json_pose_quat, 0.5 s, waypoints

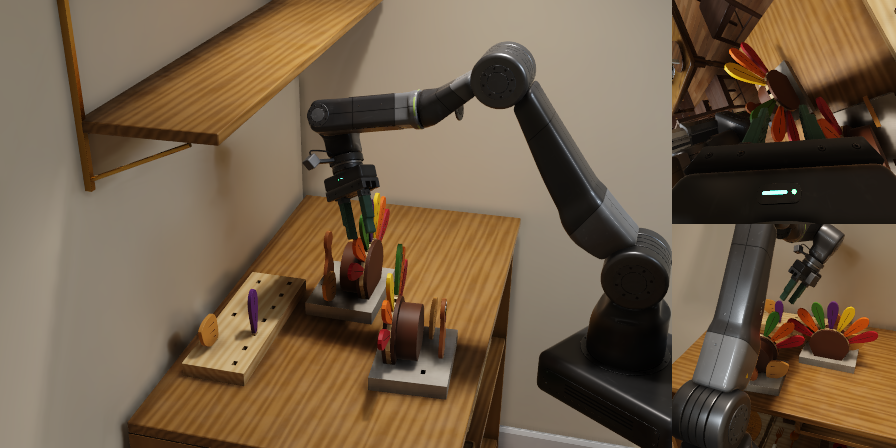R 495 296 247, -55 21 -81, 83 15 -53, 43. Base. Camera -725 1341 1046, 70 -56 -44, -63 -77 -2
{"arm": {"position": [0.495, 0.296, 0.247], "rotation": [0.289, -0.642, -0.701, 0.113], "gripper": 0.043}, "base": [0.000, 0.000, 0.000]}

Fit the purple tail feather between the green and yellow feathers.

{"arm": {"position": [0.513, 0.350, 0.233], "rotation": [0.226, -0.412, -0.878, 0.084]}}
